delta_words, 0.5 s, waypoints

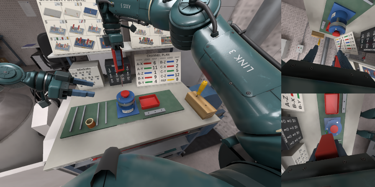R -112 191 452, 0 100 -1, 43 -1 -90, 42. L -211 251 308, 78 51 35, -41 0 91, 64. Base. Head -15 42. Camera 521, 0 67 74, 100 0 0

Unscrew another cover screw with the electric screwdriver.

R right 7 down 15 away 6 tipaway 0 close 10 L right 0 B500500500
